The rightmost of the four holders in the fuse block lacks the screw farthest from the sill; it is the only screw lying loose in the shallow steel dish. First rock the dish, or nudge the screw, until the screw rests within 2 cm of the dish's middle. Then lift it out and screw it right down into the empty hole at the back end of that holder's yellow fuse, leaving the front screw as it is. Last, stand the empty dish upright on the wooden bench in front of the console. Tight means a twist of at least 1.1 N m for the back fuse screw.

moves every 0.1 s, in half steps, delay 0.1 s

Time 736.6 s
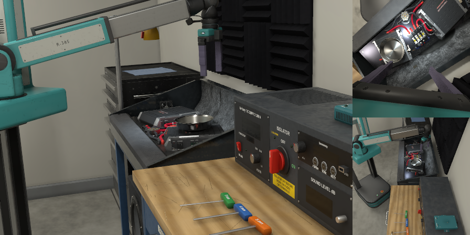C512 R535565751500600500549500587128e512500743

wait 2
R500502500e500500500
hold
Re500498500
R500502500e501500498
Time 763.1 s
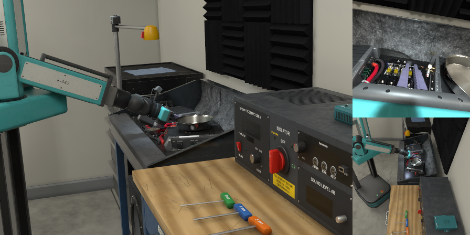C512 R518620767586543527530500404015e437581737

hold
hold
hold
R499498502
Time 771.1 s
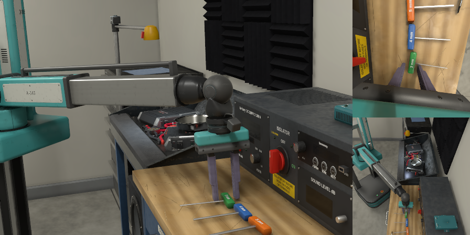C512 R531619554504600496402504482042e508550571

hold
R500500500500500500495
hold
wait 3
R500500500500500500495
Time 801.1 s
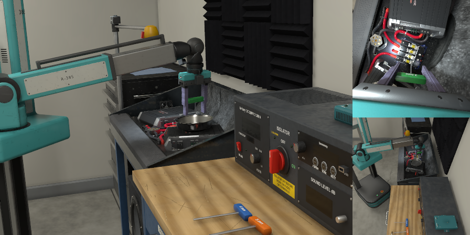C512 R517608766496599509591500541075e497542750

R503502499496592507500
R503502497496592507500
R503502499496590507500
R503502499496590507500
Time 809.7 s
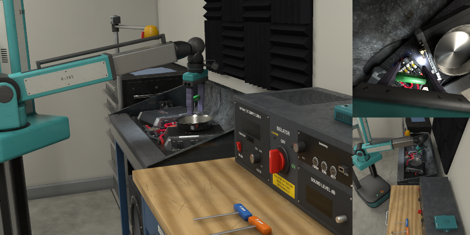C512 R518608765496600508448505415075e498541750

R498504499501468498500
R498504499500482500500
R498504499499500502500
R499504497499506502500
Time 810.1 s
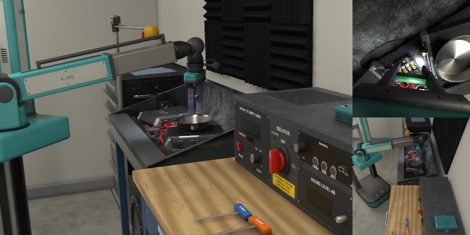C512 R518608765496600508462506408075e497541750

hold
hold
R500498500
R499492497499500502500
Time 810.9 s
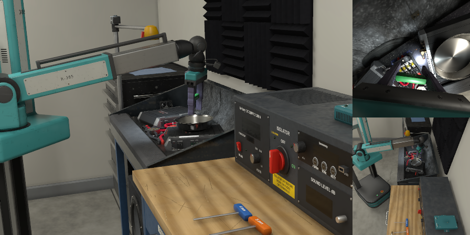C512 R517606764492599511459507409075e499540748

R495496494
R499498497
hold
hold
hold
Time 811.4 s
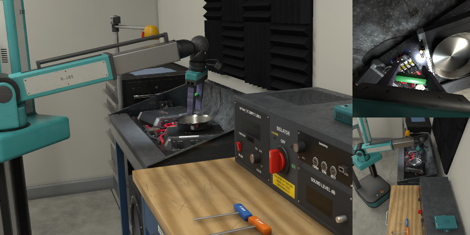C512 R517605763489599513459508409075e501540745

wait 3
R503504503503500499500
R508506507
R510508507
R510508509
R506506506
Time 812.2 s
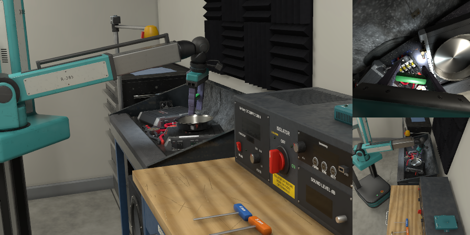C512 R518606764490598514459509409075e502541745

hold
R500504500
hold
R500504500
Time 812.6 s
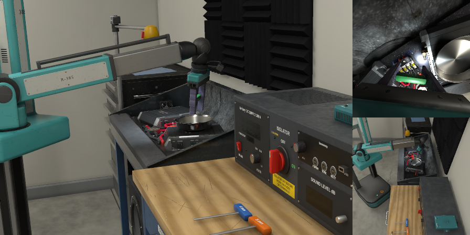C512 R519607765490598514459509409075e503542746

R501504498
hold
hold
hold
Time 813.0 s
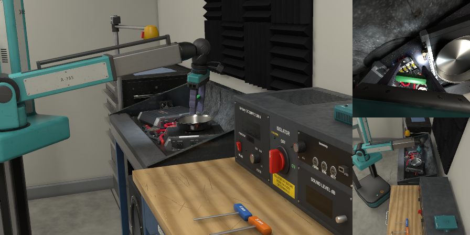C512 R519608765490598515459509409075e503542746

hold
R503504497498500499500
R504504495
hold
R501502498497500497500
R500500500494500494500
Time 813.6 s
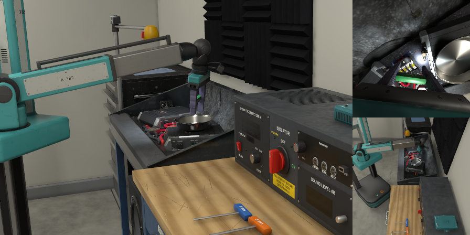C512 R519608764489598514459509409075e503542746

R498498499492500493500
R498500499494500494500
R497500501494500494500
R497498501494500494500
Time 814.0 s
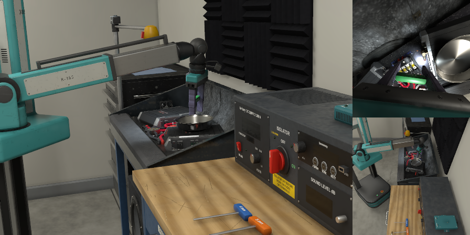C512 R518608765494599511460507409075e500542748

hold
hold
hold
R501500498497538503500
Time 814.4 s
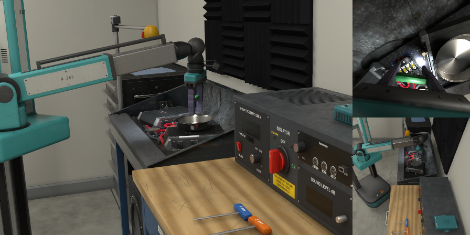C512 R518608765496600509460506409075e498542750

R498502499496576505500
R498502499496590507500
R498502499496590507500
R498502499496590507500
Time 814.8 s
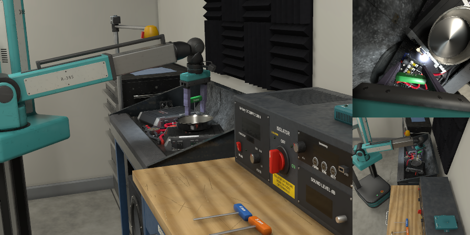C512 R518608765496600508420502440075e497542750

R498502499496592507500
R500502500498592508500
R500502500498590508500
R500502500498590508500
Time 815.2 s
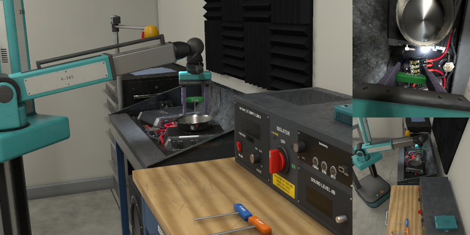C512 R517608765496600508400496503075e497542750

R499502502496592507500
R499502502496592507500
R499502502496592507500
R501502503498592508500
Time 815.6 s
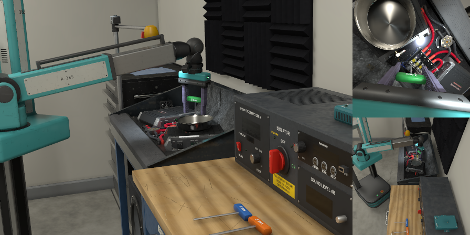C512 R517608765496600508424492565075e497542750

R501502503498590508500
R501502503498590508500
R501502503496592505500
R501502503496592505500
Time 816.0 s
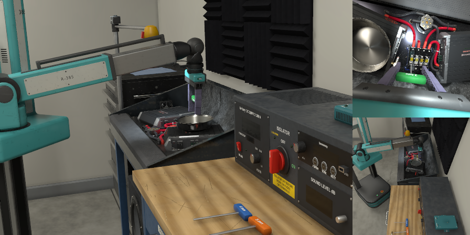C512 R517608765495600508481491598075e497542750

R502502501496592505500
R502502501498592508500
R504502501496590507500
R504502501496590507500
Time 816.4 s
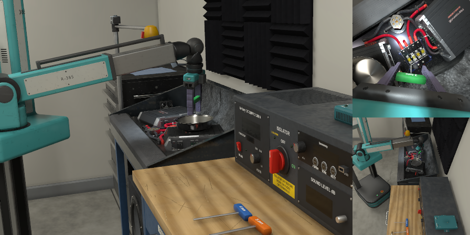C512 R517608766496600509547494588075e497542750

R502502501496592505500
R503502499496592505500
R504502499496592507500
R504502499496592507500
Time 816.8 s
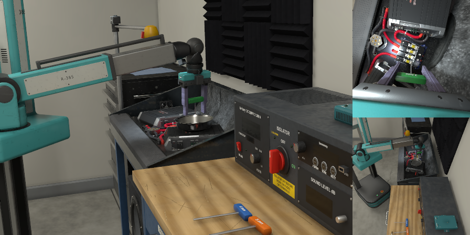C512 R517608766496600509592500540075e497542750

R503502499496590507500
R503502499496590505500
R503502499496592507500
R503502499496592507500
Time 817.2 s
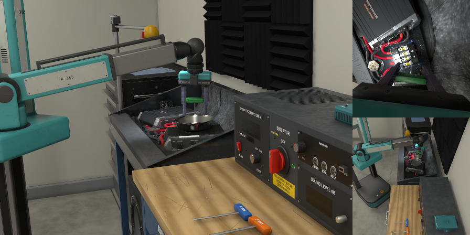C512 R517608766496600509597506475075e497542750

R503502499496590507500
R503502499496588507500
R503502499496562505500
hold
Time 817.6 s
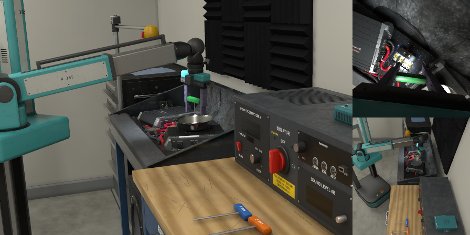C512 R518608766496600509562509422075e498542750

hold
hold
R501494498
R501488498500494500500
R501488498503464497500
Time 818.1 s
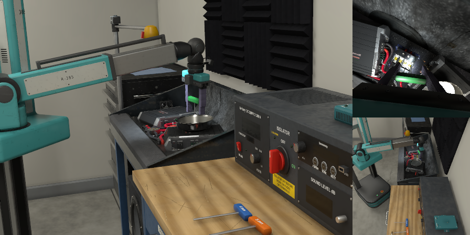C512 R518608766496600508558509419075e498542751

R498494499506432495500
R498498499506416495500
R499498497508414496500
R499498497508412494500
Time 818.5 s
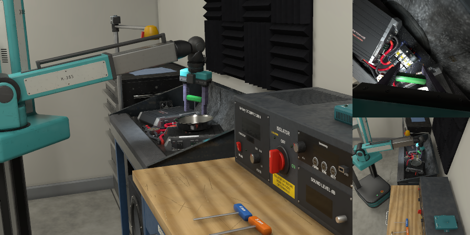C512 R518607766495599509585509449075e498540750

R499498497510412495500
R499498497510414495500
R501498498511414493500
R499500497511414491500
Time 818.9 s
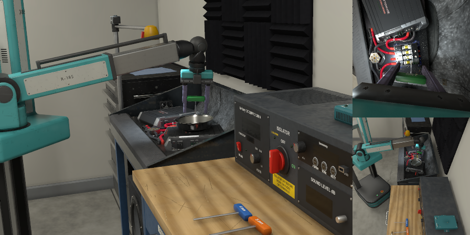C512 R518606765492599512599507511075e500540748

R497500497511412491500
R497498497509412490500
R499498497508410488500
R499498497508410488500
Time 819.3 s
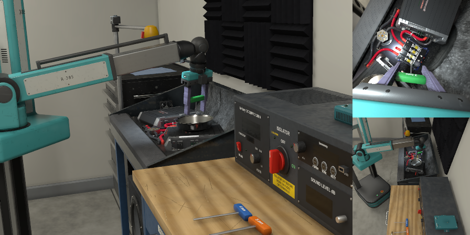C512 R517606764490598514573498568075e501541746

R499498496508410488500
R499498496508410488500
R499498497509410486500
R499498497511410487500
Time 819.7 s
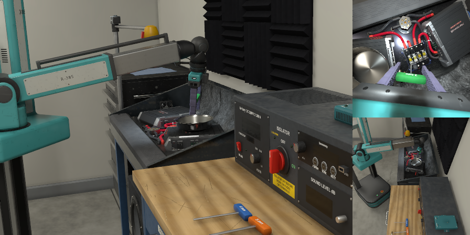C512 R517606764490599513515488598075e501540746

R499500497510410488500
R499500496508410488500
R499500497508410488500
R499498497509410486500
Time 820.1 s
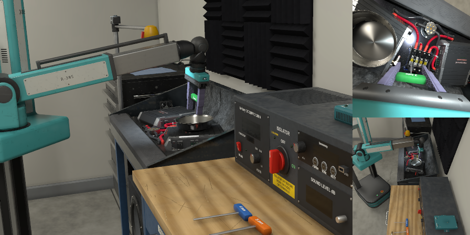C512 R517606763490599514451483585075e501540745

R501498498509410486500
R501498498508410488500
R501498498510410488500
R501498498510410488500
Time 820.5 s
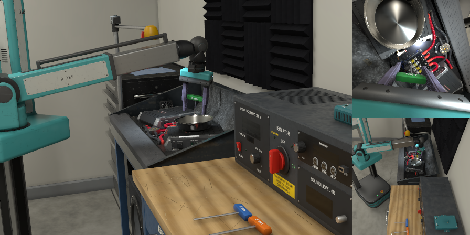C512 R517606763490599513408486535075e500540745

R501498498511410487500
R501498498509410486500
R501500498509410486500
R500498500508410488500
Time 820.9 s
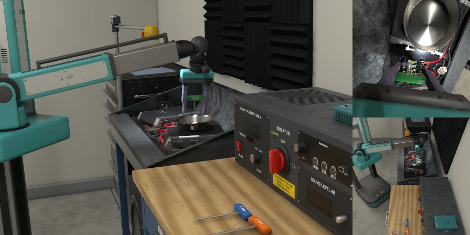C512 R517605763490599514405494470075e500540744

R500498500508410488500
R502498501511408487500
R500500500509426490500
R500500500504462495500
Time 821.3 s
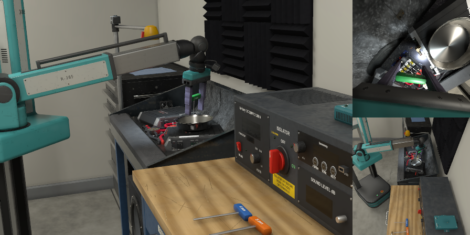C512 R517605763490599514444506417075e501540744

R500500500501488498500
hold
R500498500
hold
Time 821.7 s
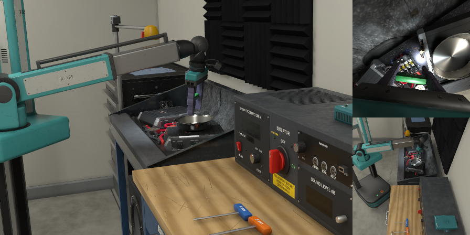C512 R517605763490599514459508409075e501540745

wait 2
R505504504
R508506507
R510508509
R508508509
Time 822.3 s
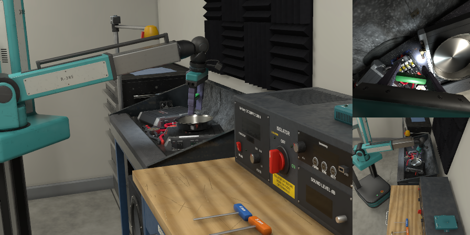C512 R518606763490599514459508409075e501540745

R505506506
R501504503
R500504500
R500504500
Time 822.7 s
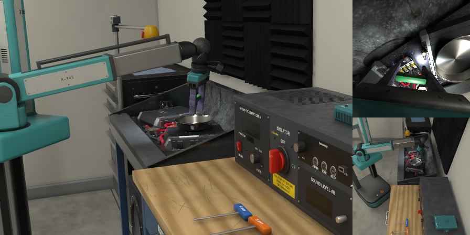C512 R519607765490599514459508409075e503542746

R500504500
R500504500
hold
hold
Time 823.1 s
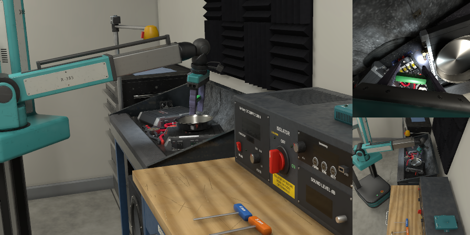C512 R519608765490599514459509409075e503542746

R503504499
R503504497502500501500
R504504495
hold
R501502498497500497500
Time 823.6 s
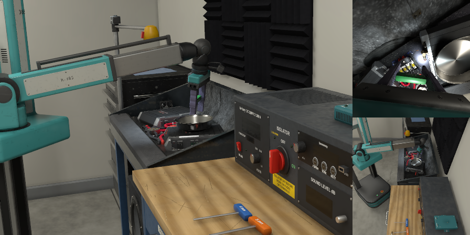C512 R519608764489598515459509409075e503542745

R499500502494500494500
R497500501494500494500
R497500501494500494500
R497500501494500494500
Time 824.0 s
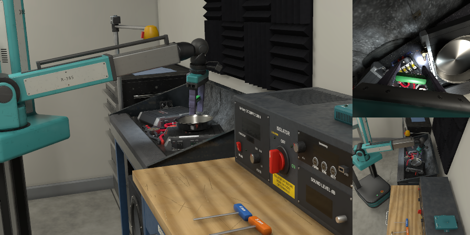C512 R519608765493599512460508409075e501542747

R497500501494500494500
R499500502
hold
hold
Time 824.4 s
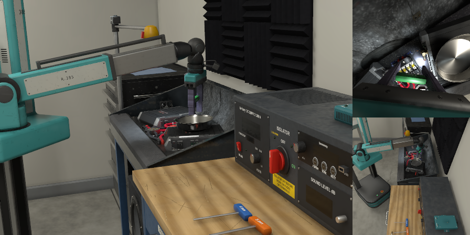C512 R518608765496600509460506409075e498542750

R500500500499538502500
R499500497498574506500
R498502499498588508500
R498502499496590507500
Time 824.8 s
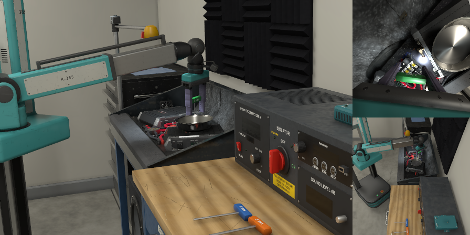C512 R518608765496600509431504428075e498542749

R498502499495590509500
R498502499497590510500
R498502499498590508500
R497502501498590508500
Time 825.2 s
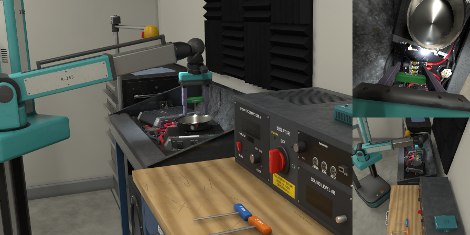C512 R518608765496600509401497485075e498542749

R497502501496590507500
R499502502497590510500
R499502502497590510500
R499502502498590508500
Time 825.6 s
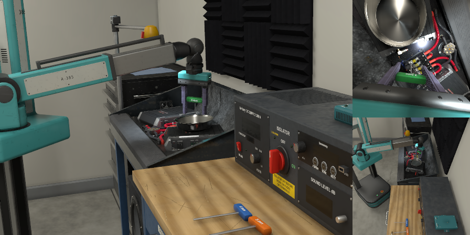C512 R517608765496600509413492549075e497542749

R499500502498588508500
R499500502498560506500
R499500502499526502500
hold
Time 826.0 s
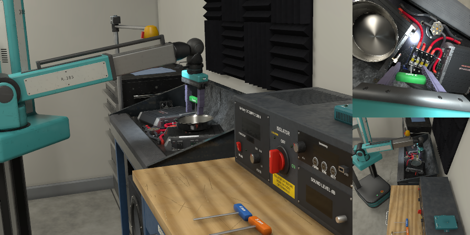C512 R517608765496600508449490585075e497542750

hold
R502500501499530504500
R501500503498556506500
R499500502499544504500
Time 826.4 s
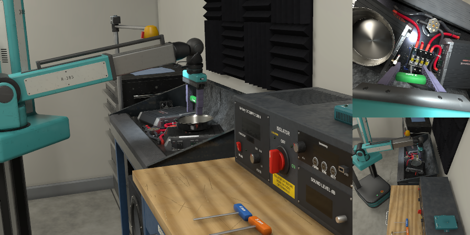C512 R517608765496600508463491592075e497542750

hold
hold
hold
R502500501499530502500
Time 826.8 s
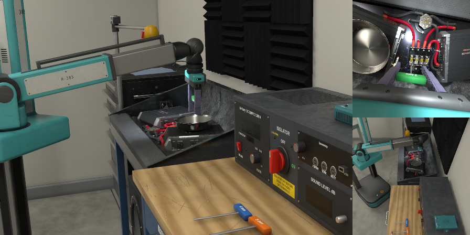C512 R517608765496600508475491597075e497542750

R501500503499556504500
R501500503499544504500
hold
hold
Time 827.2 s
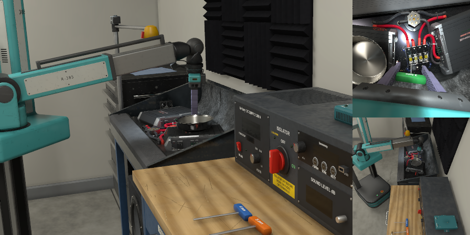C512 R517608765496600508503492600075e497542750

R500500500503500499500
hold
R500500500500506500500
R501500503499532502500
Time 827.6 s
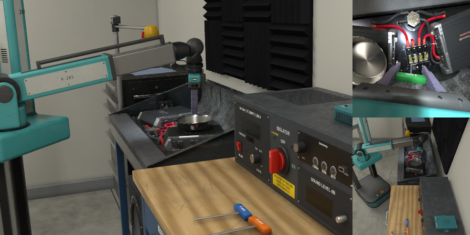C512 R517608765496600509503492600075e497542750

R501500503499554504500
R501500503499542504500
hold
hold
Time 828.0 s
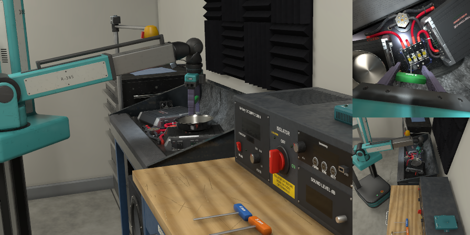C512 R516608766496600507528494596075e496542751

hold
R503502499503520503500
R503502499503532503500
R504502499503528503500
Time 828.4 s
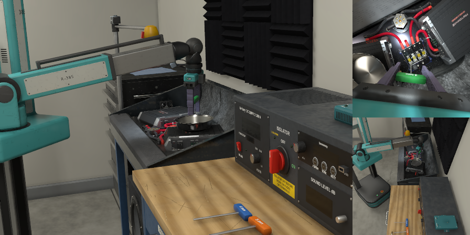C512 R516608766496600507534494594075e496542751

hold
R506502495
hold
R506502495504506501500
R504502495504486499500
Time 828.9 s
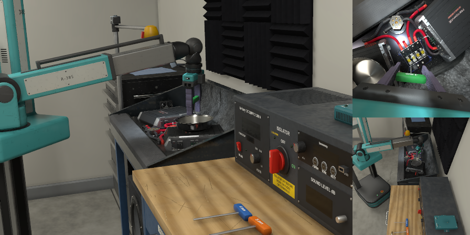C512 R516608766496600507539495592075e496542752

R502502494505468497500
R501502496505474497500
hold
R503500499
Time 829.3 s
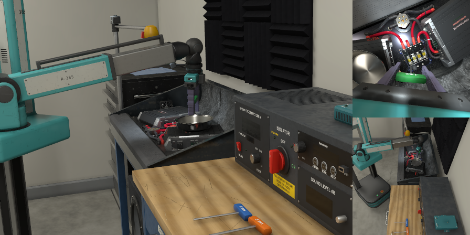C512 R516608766496599509524492597075e496542750

hold
R503500499498498499500
R503500499499496497500
R503500499501494498500
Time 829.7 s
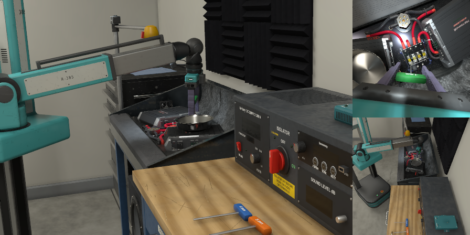C512 R516608766495599509523492597075e496542750

R503496499501494498500
R503492499
R503488499503500499500
R501488496504500501500
